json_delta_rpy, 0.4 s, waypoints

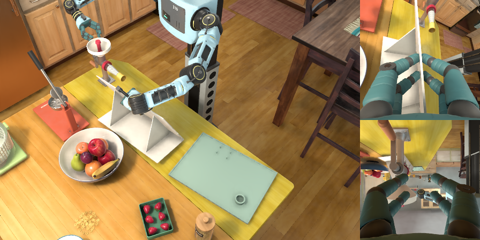R 412 -341 194, -12 89 -45, -99 -14 0, 38, tips 19 -27 131, 19 27 131, -19 27 131, -19 -28 131. L 548 245 265, -23 -74 -63, -88 -11 45, 0, tips 19 7 130, 19 -6 130, -19 -5 131, -19 8 131. Base. Camera 1016 1175 1360, -40 -49 -77, -78 62 1

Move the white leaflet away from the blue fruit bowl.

{"right": {"position": {"x": -0.6, "y": 0.4, "z": 0.3}, "thumb": {"thumb_x": 0.0, "thumb_y": 0.1, "thumb_z": 0.0}, "index": {"index_x": 0.0, "index_y": 0.3, "index_z": 0.0}, "middle": {"middle_x": 0.0, "middle_y": 0.1, "middle_z": -0.1}, "ring": {"ring_x": 0.0, "ring_y": -0.1, "ring_z": 0.1}}, "left": {"position": {"x": -78.3, "y": -4.3, "z": -0.1}, "rotation": {"roll": -2.0, "pitch": 2.7, "yaw": -2.4}, "thumb": {"thumb_x": 0.0, "thumb_y": -16.6, "thumb_z": -9.0}, "index": {"index_x": 0.0, "index_y": 26.3, "index_z": -16.4}, "middle": {"middle_x": 0.0, "middle_y": 27.7, "middle_z": -18.3}, "ring": {"ring_x": 0.0, "ring_y": -27.9, "ring_z": -17.7}}}
